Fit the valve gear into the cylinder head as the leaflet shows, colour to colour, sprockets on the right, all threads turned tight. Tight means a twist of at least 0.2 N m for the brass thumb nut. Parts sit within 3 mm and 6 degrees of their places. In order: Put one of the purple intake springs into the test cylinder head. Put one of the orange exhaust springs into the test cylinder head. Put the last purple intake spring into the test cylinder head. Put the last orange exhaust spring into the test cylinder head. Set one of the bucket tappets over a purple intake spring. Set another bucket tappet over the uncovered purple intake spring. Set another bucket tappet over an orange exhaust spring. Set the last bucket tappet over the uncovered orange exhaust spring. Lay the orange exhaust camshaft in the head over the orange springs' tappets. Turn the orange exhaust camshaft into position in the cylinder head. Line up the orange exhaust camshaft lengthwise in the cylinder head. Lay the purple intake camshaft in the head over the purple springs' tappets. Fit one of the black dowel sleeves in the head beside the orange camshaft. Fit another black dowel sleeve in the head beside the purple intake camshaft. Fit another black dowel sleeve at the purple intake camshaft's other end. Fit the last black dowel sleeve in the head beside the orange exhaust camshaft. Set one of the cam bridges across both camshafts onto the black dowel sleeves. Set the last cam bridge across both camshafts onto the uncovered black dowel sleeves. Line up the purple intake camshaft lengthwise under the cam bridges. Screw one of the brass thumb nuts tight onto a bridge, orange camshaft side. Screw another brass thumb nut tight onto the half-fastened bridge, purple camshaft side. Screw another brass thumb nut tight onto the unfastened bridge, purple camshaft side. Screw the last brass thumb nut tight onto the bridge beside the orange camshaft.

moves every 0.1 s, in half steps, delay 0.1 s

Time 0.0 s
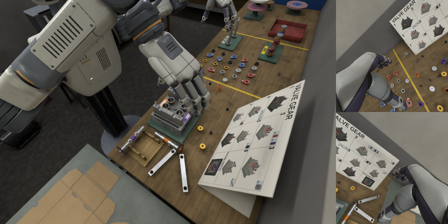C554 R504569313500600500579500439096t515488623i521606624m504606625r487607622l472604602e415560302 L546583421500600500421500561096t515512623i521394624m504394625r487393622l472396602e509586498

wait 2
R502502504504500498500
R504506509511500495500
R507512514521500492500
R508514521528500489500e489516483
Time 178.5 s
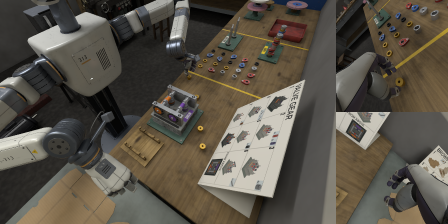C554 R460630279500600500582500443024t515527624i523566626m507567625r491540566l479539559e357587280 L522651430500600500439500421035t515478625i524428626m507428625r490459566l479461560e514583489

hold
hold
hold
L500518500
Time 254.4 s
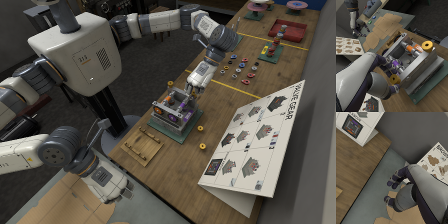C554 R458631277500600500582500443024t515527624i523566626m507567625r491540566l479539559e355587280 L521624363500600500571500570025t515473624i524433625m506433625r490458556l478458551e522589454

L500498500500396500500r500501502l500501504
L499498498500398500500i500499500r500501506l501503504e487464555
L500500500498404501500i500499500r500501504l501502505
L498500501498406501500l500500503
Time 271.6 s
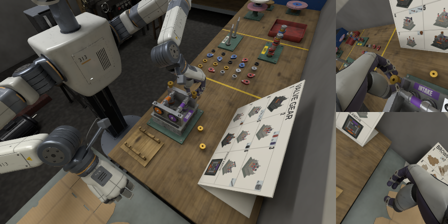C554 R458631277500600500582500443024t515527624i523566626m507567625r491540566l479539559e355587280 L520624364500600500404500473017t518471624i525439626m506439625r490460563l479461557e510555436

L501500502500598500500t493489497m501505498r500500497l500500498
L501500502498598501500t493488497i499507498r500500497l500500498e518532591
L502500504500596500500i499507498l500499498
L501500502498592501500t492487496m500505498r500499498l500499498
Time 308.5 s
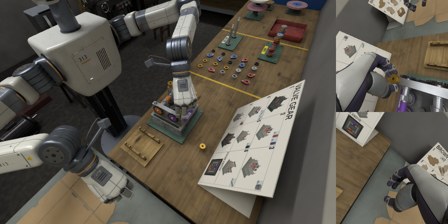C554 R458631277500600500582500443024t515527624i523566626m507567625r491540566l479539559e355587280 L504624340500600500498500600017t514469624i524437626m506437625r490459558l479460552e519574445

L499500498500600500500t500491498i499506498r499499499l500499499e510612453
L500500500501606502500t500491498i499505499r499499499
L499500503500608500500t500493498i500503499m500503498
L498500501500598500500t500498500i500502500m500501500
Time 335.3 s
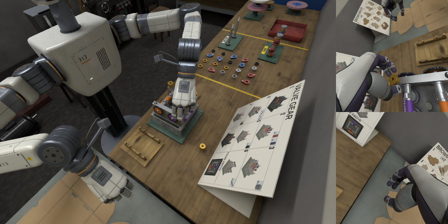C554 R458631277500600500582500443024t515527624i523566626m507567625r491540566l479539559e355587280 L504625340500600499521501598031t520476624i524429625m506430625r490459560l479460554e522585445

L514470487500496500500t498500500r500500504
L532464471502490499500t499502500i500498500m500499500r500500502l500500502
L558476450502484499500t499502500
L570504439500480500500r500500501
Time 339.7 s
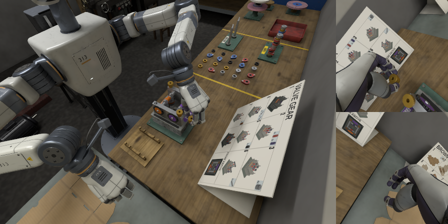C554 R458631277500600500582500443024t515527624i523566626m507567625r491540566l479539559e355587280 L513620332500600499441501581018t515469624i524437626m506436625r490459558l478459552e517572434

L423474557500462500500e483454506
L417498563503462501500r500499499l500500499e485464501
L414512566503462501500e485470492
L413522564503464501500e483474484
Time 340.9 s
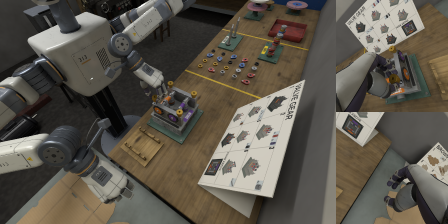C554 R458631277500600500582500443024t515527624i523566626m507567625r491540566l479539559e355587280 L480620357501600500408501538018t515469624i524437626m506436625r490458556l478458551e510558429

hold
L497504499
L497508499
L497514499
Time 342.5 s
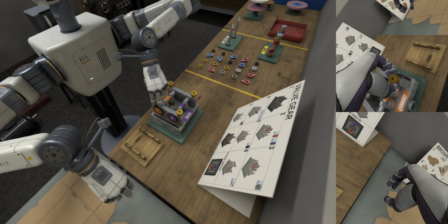C554 R458631277500600500582500443024t515527624i523566626m507567625r491540566l479539559e355587280 L480624357500600500470500595017t516469624i524437626m506436625r490458556l478458551e518570450

L497502499500590500500t500489497r500499500
L497500499500590500500e514572493
L497500499500592500500e515590472
L498502501500600500500
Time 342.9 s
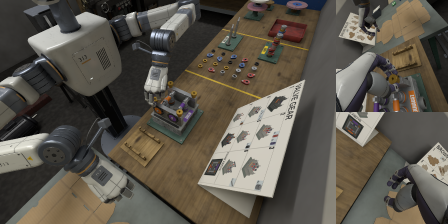C554 R458631277500600500582500443024t515527624i523566626m507567625r491540566l479539559e355587280 L480624357500600500541500591018t515470624i524437625m506436625r490457556l478458551e521581455

L497502499500604500500
L497502499500608500500
L497502499500602500500t500493498i499503499m500502499
L498502501502586499500t500498500i500501500m500501500
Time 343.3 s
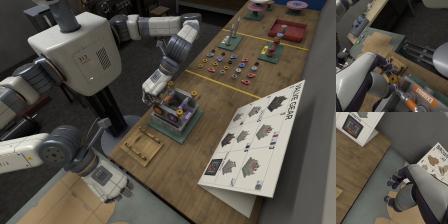C554 R458631277500600500582500443024t515527624i523566626m507567625r491540566l479539559e355587280 L480624357499600499591501541018t515470624i524438625m506437625r490457556l478458551e522594443

L496500502502554499500t500501500i500498500m500498500
L498500501502502499500t500503500i500496500m500495500e500496500
L498502501502452499500t499503499i500495500m500495500e509490540
L501502502501418497500m500498500
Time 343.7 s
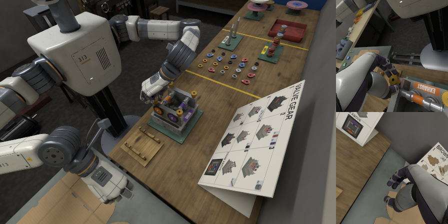C554 R458631277500600500582500443024t515527624i523566626m507567625r491540566l479539559e355587280 L479624357499600500598501519024t515474625i524435625m506434625r490457556l478458551e521596434

L501500502501400497500
L501498502500394500500i500499500r500501502l500501501e505464578
L500498500498396501500m500499500r500502504l501503503
L500498500498400501500m500499501r500501503l501502505
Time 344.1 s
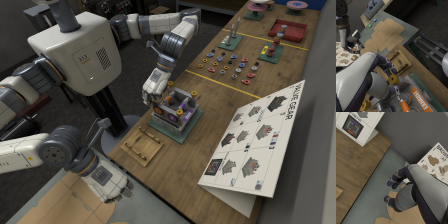C554 R458631277500600500582500443024t515527624i523566626m507567625r491540566l479539559e355587280 L480624357500600500563500578027t515475624i524432625m506433625r490458557l478459551e522591448

L498498501500404500500r500501506
L498500501500402500500
L500500500500402500500r500501505l500500502
L499500498500398500500r500500502
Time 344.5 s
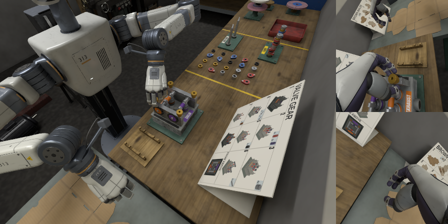C554 R458631277500600500582500443024t515527624i523566626m507567625r491540566l479539559e355587280 L479624358500600500499500600028t515475624i524432625m506432626r490459563l478461556e521582454

L501500497500396500500r500500502l500500502e484448430
L501500497500394500500
L499500498500392500500l501500502
L499500498499392498500e463458396
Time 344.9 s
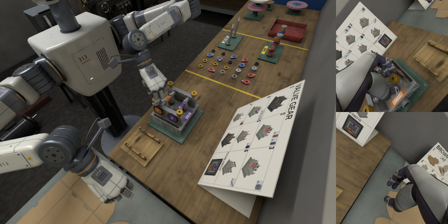C554 R458631277500600500582500443024t515527624i523566626m507567625r491540566l479539559e355587280 L480624357499600500432500574028t515475624i524432625m506432626r490460566l478461558e518572442

L500500500502394499500e446436404
L498500501502394499500e423402415
L498498501502392499500t500496501i500505500m500505500e418410424
L500498500502392499500e423432433
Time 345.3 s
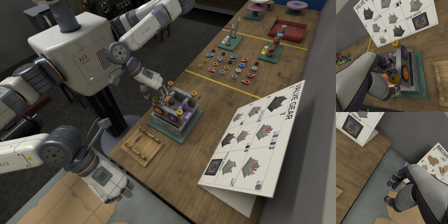C554 R458631277500600500582500443024t515527624i523566626m507567625r491540566l479539559e355587280 L480624357500600499400500508028t515475624i524432625m506432626r490460566l479461559e508559423

L500500500503394501500t500495500i500506500m500506500e425446443
L502500499500408500500t500494500i499501500m500506500e439460456
L500500500500430500500t500499500m500506500e450470471
L500500500500480500500t502497499i499503499m500502499
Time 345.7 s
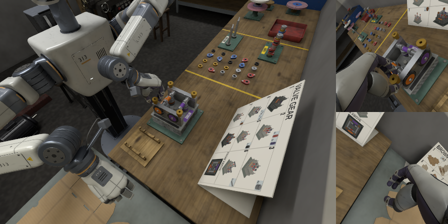C554 R458631277500600500582500443024t515527624i523566626m507567625r491540566l479539559e355587280 L480624357501600500418501442019t513471625i524436626m506438626r490460566l479461559e493547411

L500498500500532500500t502492498i499507499m500502498r500500499l500500499e494482514
L500500500500572500500t502490497i500507498m500503497r500500497l500500497
L500500500500594500500e536500551
L500498500500604500500r500500497l501500497
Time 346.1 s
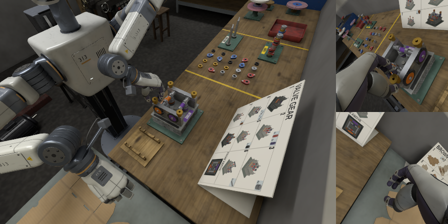C554 R458631277500600500582500443024t515527624i523566626m507567625r491540566l479539559e355587280 L480624358501600500406501465018t515471624i524437626m506439625r490460564l479461557e491543413

L502498499500606500500r500500497l501499498
L499498498500606500500r500500497l501499498e553514586
L497498499500606500500t501490498m500504499r500500497l500500498
L497498499500606500500t501489497i498507498r500500497l500500498e553534599
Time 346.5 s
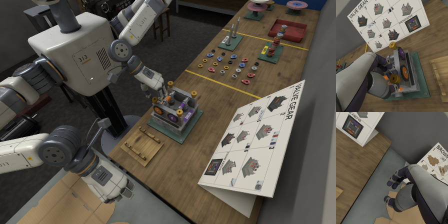C554 R458631277500600500582500443024t515527624i523566626m507567625r491540566l479539559e355587280 L480624358501600500408501539018t514470624i525437626m506438625r490460561l479460554e501546428

L497498499499606503500t501489497i498508498m500506498l500500498
L497498499501602502500r500499498l500499498e545550592
L498500501500600500500
L496500502500592500500r499499498l500499499
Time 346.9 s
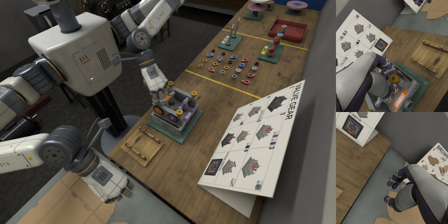C554 R459631277500600500582500443024t515527624i523566626m507567625r491540566l479539559e355587280 L480624357500600500458500591017t514470624i524436626m506438625r491459558l479460552e512555447

L496498502499586503500
L496498500501584502500
L496500500501584502500r500498499l500499500e529582506
L495500503501586502500e533618482
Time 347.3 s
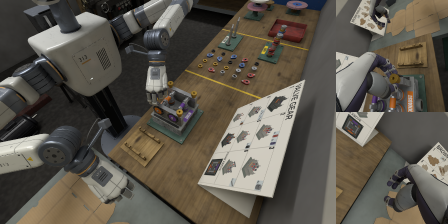C554 R458631277500600500582500443024t515527624i523566626m507567625r491540566l479539559e355587280 L480624357501600500518500598017t513470624i524437626m506438625r490459557l478459551e517566456

L497500504501594502500e528622466
L497500504503602501500
L495500504504606503500
L495500504504608503500t502490498m500505498
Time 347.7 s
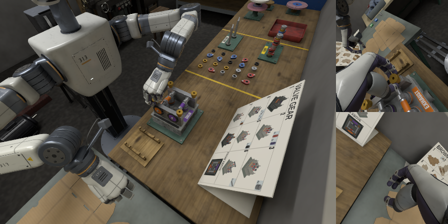C554 R458631277500600500582500443024t515527624i523566626m507567625r491540566l479539559e355587280 L480624357501600499575500566017t514470624i524436626m506438625r490457556l478458551e522587450

L495498504504598503500t501496499i500503499m500502499
L495498504503580501500t501500500i500499500m500499500e487506428
L496498506503552501500t500502500i500497500m500497500
Lt500504500i500495500m500495500
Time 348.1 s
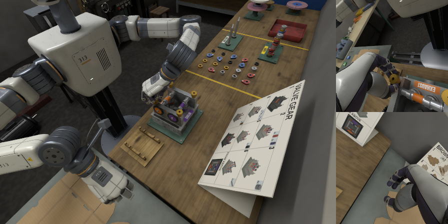C554 R458631277500600500582500443024t515527624i523566626m507567625r491540566l479539559e355587280 L480624357500600499600500510020t513471624i524436626m506437626r490457556l478458551e521592435

Li500495500
hold
Lt501501500m500498500r500501502l500501501
L499502498500492500500r500501504l501502505
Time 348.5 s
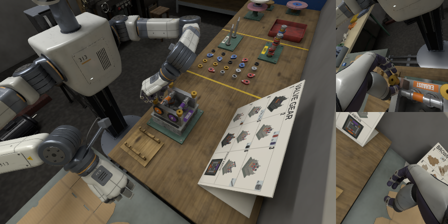C554 R458631277500600500582500443024t515527624i523566626m507567625r491540566l479539559e355587280 L480624358499600500600501505028t513475624i524431626m506433626r490457556l478458551e520592432

L500500500500470500500t501500500i500501500r500503505l500501503
L501500502500444500500t501500500r500502506l501501505
L501500502500418500500r500500504l500501504e512486574
L501500502500402500500r500499503
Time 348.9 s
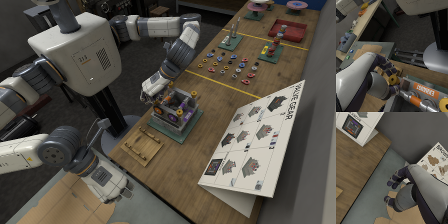C554 R458631277500600500582500443024t515527624i523566626m507567625r491540566l479539559e355587280 L480624357500600500595500532028t514475624i524431626m506432626r490460563l478460556e521592437

L500498500500396500500r500500502
L498498501500396500500l501500501e497450566
L497498499498402501500r500500501l501500501e490434547
L499498498498408501500r500500501
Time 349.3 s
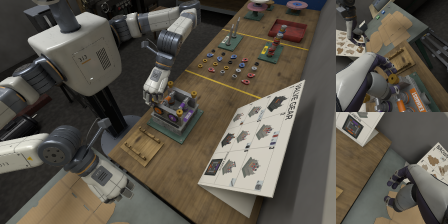C554 R458631277500600500582500443024t515527624i523566626m507567625r491540566l479539559e355587280 L480624358500600500550500586028t515475624i524432626m506432626r490460565l479461559e522585452

L500500500498410501500
L500500500500410500500e484438490
L499500498500408500500e480432468
L499498498500404500500
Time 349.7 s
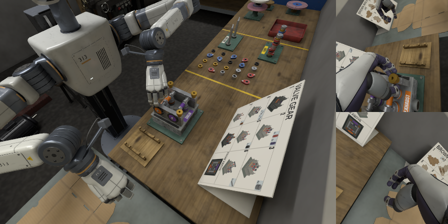C554 R458631277500600500582500443024t515527624i523566626m507567625r491540566l479539559e355587280 L480624358500600500489500599028t515475624i524432626m506432626r490460566l479461559e519572455

L499500498500398500500e473442426
L499500498500396500500
L499500498500394500500e457448399
L499500498500392500500
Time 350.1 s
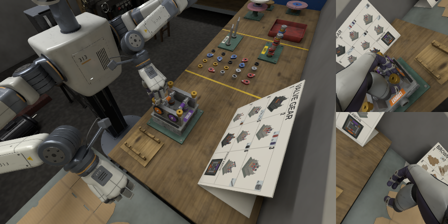C554 R458631277500600500582500443024t515527624i523566626m507567625r491540566l479539559e355587280 L480624357500600499427500569028t515475624i524432626m506432626r490460566l479461559e514560442

L500500500502392499500
L500500500503394501500e453482409
L498500501503394501500t500495500i500507500m500506500e445474420
L498500501503392501500e437464431
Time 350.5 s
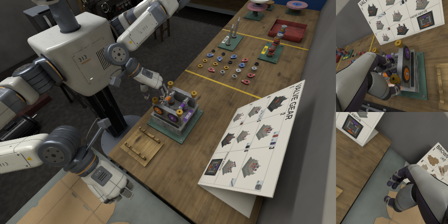C554 R458631277500600500582500443024t515527624i523566626m507567625r491540566l479539559e355587280 L480624357500600499400500500028t515475624i524432626m506432626r490460566l479461559e505554422

L497500499500400500500t500495500i500507500m500506500e433460446
L497500499500414500500t501500500i499502500m500506500e437460462
L500500500500446500500t501499500i499504499m500501500e458472478
L500500500500500500500t501495498i499506498m500502498
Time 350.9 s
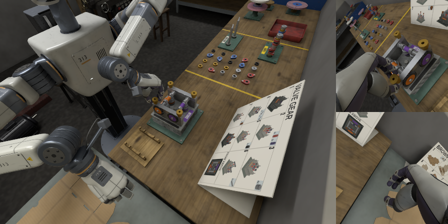C554 R458631277500600500582500443024t515527624i523566626m507567625r491540566l479539559e355587280 L480624357501600500421501439019t514472625i524437626m506438626r490460566l479461559e492546411

L500500500501550502500t501489497i499507497m500504497r500500497l500500498
L498500501501584502500t501487497i499508498m500505498
L500498500500600500500r500500497l501500497
L500498500500606500500r500500497
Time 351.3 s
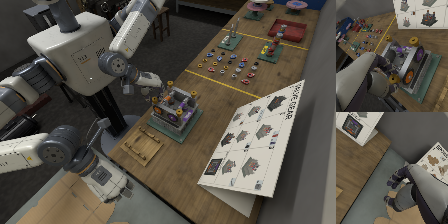C554 R458631277500600500582500443024t515527624i523566626m507567625r491540566l479539559e355587280 L480624357500600501404500473017t515470624i525437626m506438625r490460563l479461557e493544414

L500498500498604501500t501489497i498509497r500500497l501499498
L500500500498604501500r500500497l500500498
L498500501500606500500
L498498501500606500500r500500497l500500498e553540599
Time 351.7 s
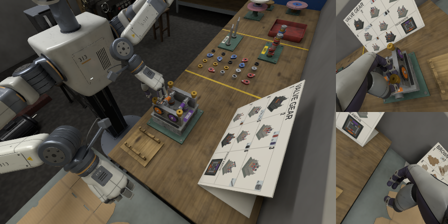C554 R458631277500600500582500443024t515527624i523566626m507567625r491540566l479539559e355587280 L480624357500600500411500545017t514470624i524437626m506438626r490460560l479460555e503547430

L498498501500606500500
L496500502500604500500
L496500502500600500500m500506497r499499498l500499498e532554575
L496500502499592503500
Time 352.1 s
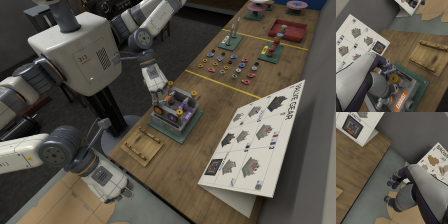C554 R458631277500600500582500443024t515527624i523566626m507567625r491540566l479539559e355587280 L480624357501600500465500594017t514470624i524437626m506438626r490460558l479460553e513557448

L496500502499586503500
L496498502501584502500r500498499l500499499e528572515
L496498502501586502500e532602493
L496500502501590502500e532622473
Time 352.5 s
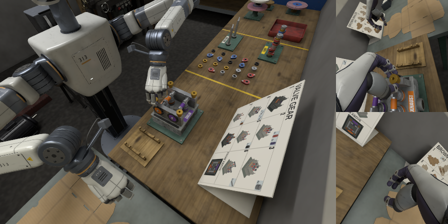C554 R458631277500600500582500443024t515527624i523566626m507567625r491540566l479539559e355587280 L480624357501600499526500597017t514470624i524437626m507438625r490458556l478459551e518568456

L497500504501596502500e520604455
L497500504503604501500t502491498i499508498
L497500504503608501500
L495498504504604503500t501494499i499505499m500504499
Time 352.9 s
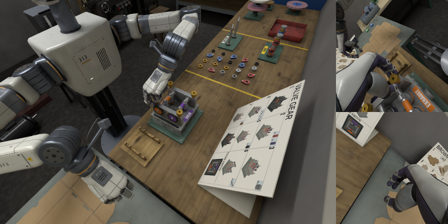C554 R458631277500600500582500443024t515527624i523566626m507567625r491540566l479539559e355587280 L480624357501600499581500558017t514470624i525437626m507438625r490457556l478458551e522588448

L497498504504588503500t500498500i499501500m500501500e488514421
L498498505503558501500t500501500i500498500m500498500
L498500505502506499500t501503500i500496500m500496500
L498500505502456499500t501504499i500495499m500495499
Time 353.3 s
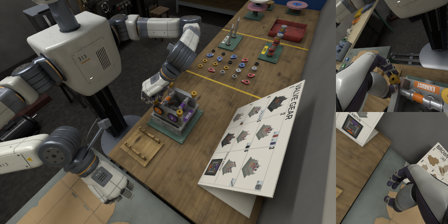C554 R458631277500600500582500443024t515527624i523566626m507567625r491540566l479539559e355586280 L480624357500600500599500511021t513472625i524436626m507436626r490457556l478458551e520592434

L499500503500420500500m500496500e511482573
L500500500500402500500t500501500i500496500r500501501l500501501
L500500500500396500500t501500500i500498500r500503503
L500498500498396501500i499500500r500502506l501502505e497452566
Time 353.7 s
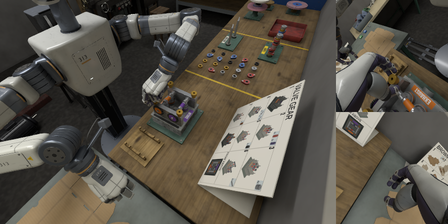C554 R458631277500600500582500443024t515527624i523566626m507567625r491540566l479539559e355587280 L480624357500600500578500563029t514475624i524431626m507432625r490458556l478459551e522589445

L500498500498402501500l501501504e490432552
L498498501498408501500r500500503
L497500499500412500500r500500502l500500502
L499500498500412500500r500500502e485442487
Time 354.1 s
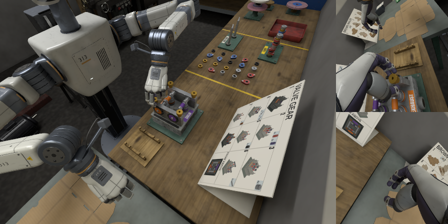C554 R458631277500600500582500443024t515527624i523566626m507567625r491540566l479539559e355587280 L480624358500600500520500598028t515475624i523431625m507432626r490460562l479460555e521578456

L499500498500408500500r500500502l500500502
L500498500498402501500r500500502e479442448
L499498498498398501500r500500502l500500502
L501498497500396500500r500500502e467444409
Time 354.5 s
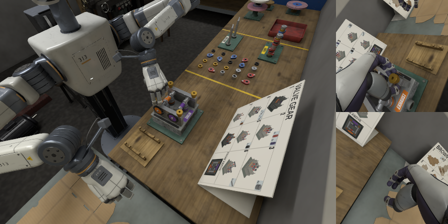C554 R458631277500600500582500443024t515527624i523566626m507567625r491540566l479539559e355587280 L480624358500600499456501590028t515475624i523431625m507432626r490460564l478460558e517567450

L499500498502394499500
L499500498502392499500l501500501e454456398
L499502498500392500500
L500500500501392502500e451480408
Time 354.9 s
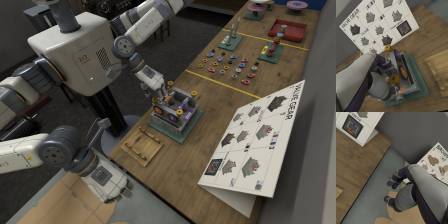C554 R458631277500600500582500443024t515527624i523566626m507567625r491540566l479539559e355587280 L480624357500600499407501537028t515475624i523431625m507432626r490460566l479461559e510557431

L498500501503392501500t500496501i500505500m500506500e445474420
L498500501503392501500e431456431
L498500501502400499500t500496500i500505500m500506500e427450447
L499498498500416500500t501499500i500506500m500506500e439460461
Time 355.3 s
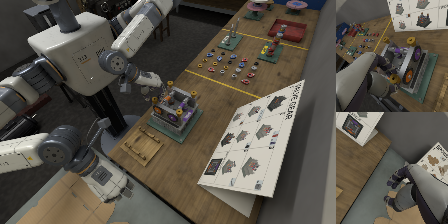C554 R458631277500600500582500443024t515527624i523566626m507567625r491540566l479539559e355587280 L480624357500600500407500463021t514472625i524435626m507437626r490460566l479461559e498551415

L500500500500438500500i500501500m500506500
L500500500500468500500t501496499i500502499m500502499
Lt501490497i499504498m499503497r500500498l500500499
Lt501489497m499503497r500500497l500500497
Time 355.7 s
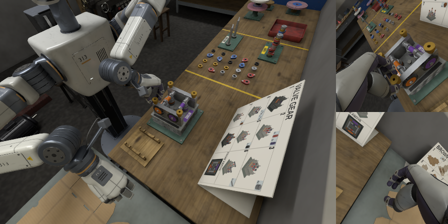C554 R458631277500600500582500443024t515527624i523566626m507567625r491540566l479539559e355587280 L480624357501600500427501432019t514472625i524437626m507439626r490460566l479461559e490546409

hold
L500500500500502500500i499505499r500500497l501500497
L500500500501522502500m500504499r500500497
L500500500501546502500l501499498e506488522
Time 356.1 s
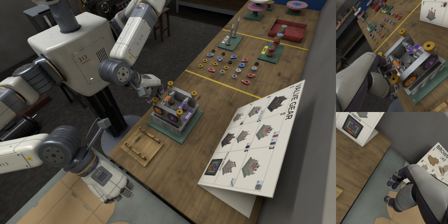C554 R458631277500600500582500443024t515527624i523566626m507567625r491540566l479539559e355587280 L480624357501600500426501432018t514471624i524436625m506438625r490460563l479460556e490546409

L501500502500572500500r500500497l500500498
L500500500498594501500
L500500500498604501500t500491498r500499497l500500498
L500500500500606500500i499507498m500504498l500499498e543500575
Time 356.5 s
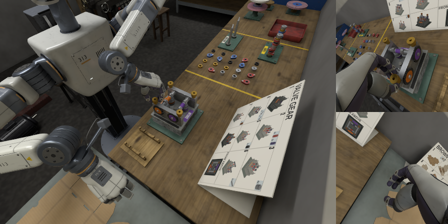C554 R458631277500600500582500443024t515527624i523566626m507567625r491540566l479539559e355587280 L480624357500600500402500482018t515470624i524436626m506439626r490460559l479460554e493544416

L500500500500604500500t500490498m500505498
L499500498500606500500t500489497r499499498l500499499e551522591
L497500499500606500500l500499499
L498500501500606500500t500489497i499507498r500499499
